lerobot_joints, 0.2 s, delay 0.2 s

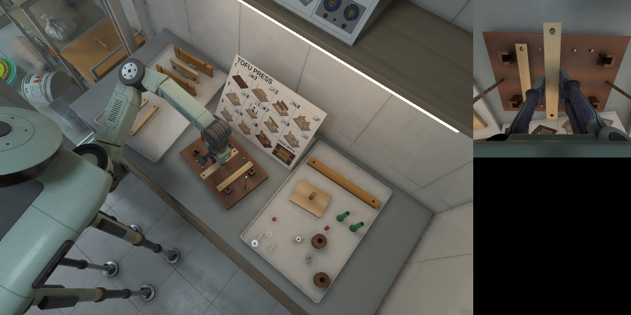R joints -14 109 80 117 67 90 95, 501 -307 104, -1 1 -100, 33 94 1, 23. Torso joints 615. Base. Camera 138 -581 1212, 34 19 -92, 49 -87 1
{"j1.pos": -13.8, "j2.pos": 109.5, "j3.pos": 80.1, "j4.pos": 116.6, "j5.pos": 67.2, "j6.pos": 90.3, "j7.pos": 95.2, "grip.pos": 19, "t1.pos": 614.6, "forward.pos": 0.0, "left.pos": 0.0, "turn_left.pos": 0.0}

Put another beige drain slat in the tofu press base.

{"j1.pos": -8.7, "j2.pos": 107.0, "j3.pos": 85.5, "j4.pos": 112.2, "j5.pos": 72.3, "j6.pos": 87.6, "j7.pos": 96.8, "grip.pos": 13, "t1.pos": 614.7, "forward.pos": 0.0, "left.pos": 0.0, "turn_left.pos": 0.0}
